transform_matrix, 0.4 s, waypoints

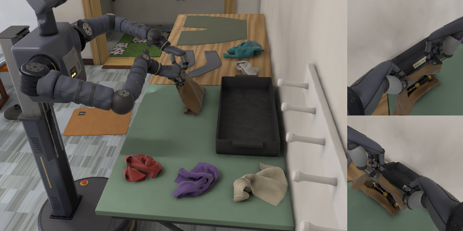R 532 197 168, 23 28 -93, 93 21 29, 0, tips 17 52 120, 22 61 127, 4 52 123, -12 55 120, -28 53 109. L 530 315 173, 24 -28 -93, -94 19 -29, 0, tips 17 -50 120, 16 -63 126, 4 -55 124, -12 -52 119, -28 -55 109. Base. Camera 801 -1345 1019, -16 82 -55, 99 15 -6
right matrix: -0.280 0.932 0.230 0.532 0.936 0.211 0.282 0.197 0.215 0.294 -0.931 0.168; gripper: 0.000; thumb: 0.017 0.052 0.120; index: 0.022 0.061 0.127; middle: 0.004 0.052 0.123; ring: -0.012 0.055 0.120; little: -0.028 0.053 0.109
left matrix: -0.260 -0.936 0.236 0.530 -0.941 0.190 -0.280 0.315 0.217 -0.295 -0.931 0.173; gripper: 0.000; thumb: 0.017 -0.050 0.120; index: 0.016 -0.063 0.126; middle: 0.004 -0.055 0.124; ring: -0.012 -0.052 0.119; little: -0.028 -0.055 0.109
base: 0.000 0.000 0.000

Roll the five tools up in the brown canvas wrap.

right matrix: -0.284 0.942 0.176 0.508 0.935 0.232 0.267 0.199 0.211 0.241 -0.947 0.153; thumb: 0.017 0.057 0.117; index: 0.020 0.046 0.121; middle: 0.004 0.051 0.123
left matrix: -0.261 -0.947 0.185 0.506 -0.944 0.210 -0.255 0.314 0.203 -0.242 -0.949 0.157; thumb: 0.020 -0.075 0.105; index: 0.020 -0.038 0.116; middle: 0.005 -0.048 0.120
